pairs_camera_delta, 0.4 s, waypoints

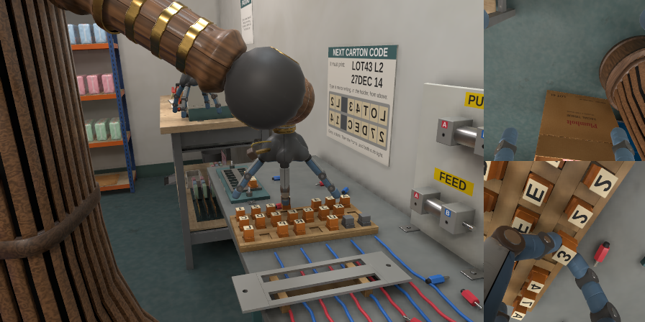R 116 96 975, 5 95 29, 12 -30 95, 15, tips 0 -17 178, 132 0 168, -1 17 178, -133 0 168. L -201 -227 1609, 5 95 30, 93 7 -37, 195, tips 0 110 179, 110 0 179, 0 -110 179, -110 0 179. Base. Camera 1271, -5 -95 -30

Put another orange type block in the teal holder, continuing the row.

R: position x=-26 y=-59 z=+55 rotation rx=+1.1 ry=+18.2 rz=+5.6 grip=-15 thumb thumb_x=+0 thumb_y=+11 thumb_z=-6 index index_x=-14 index_y=+0 index_z=+8 middle middle_x=+1 middle_y=-16 middle_z=-9 ring ring_x=+10 ring_y=+0 ring_z=+6 | L: position x=+0 y=+0 z=+0 | base forward=+0 left=+0 turn_left=+0.0
